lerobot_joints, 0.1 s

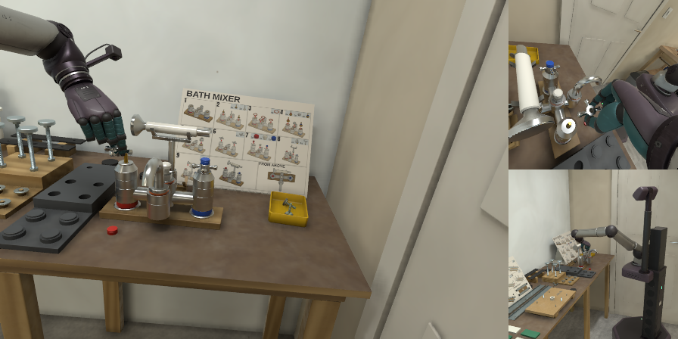R joints -61 54 -60 69 5 94 131, 545 147 181, 21 -16 -96, -47 -88 4, 8, tips 15 30 124, 16 62 126, 7 45 63, -10 42 56, -22 42 51. Torso joints 605. Base. Camera 35 -284 407, 90 23 -36, 29 -95 12
{"j1.pos": -61.1, "j2.pos": 53.5, "j3.pos": -60.1, "j4.pos": 68.7, "j5.pos": 5.0, "j6.pos": 93.6, "j7.pos": 131.1, "grip.pos": 9, "thumb_x.pos": 15.1, "thumb_y.pos": 29.8, "thumb_z.pos": 124.4, "index_x.pos": 16.0, "index_y.pos": 61.6, "index_z.pos": 125.7, "middle_x.pos": 6.7, "middle_y.pos": 44.7, "middle_z.pos": 62.7, "ring_x.pos": -10.2, "ring_y.pos": 41.6, "ring_z.pos": 56.1, "little_x.pos": -21.8, "little_y.pos": 41.7, "little_z.pos": 51.3, "t1.pos": 604.6, "forward.pos": 0.0, "left.pos": 0.0, "turn_left.pos": 0.0}

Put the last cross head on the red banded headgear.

{"j1.pos": -54.6, "j2.pos": 58.2, "j3.pos": -57.9, "j4.pos": 56.8, "j5.pos": 6.8, "j6.pos": 97.9, "j7.pos": 130.4, "grip.pos": 0, "thumb_x.pos": 16.9, "thumb_y.pos": 48.8, "thumb_z.pos": 118.4, "index_x.pos": 18.6, "index_y.pos": 43.4, "index_z.pos": 119.4, "middle_x.pos": 6.7, "middle_y.pos": 44.7, "middle_z.pos": 62.6, "ring_x.pos": -10.3, "ring_y.pos": 42.6, "ring_z.pos": 55.6, "little_x.pos": -21.3, "little_y.pos": 41.5, "little_z.pos": 51.4, "t1.pos": 604.6, "forward.pos": 0.1, "left.pos": -0.1, "turn_left.pos": 0.0}
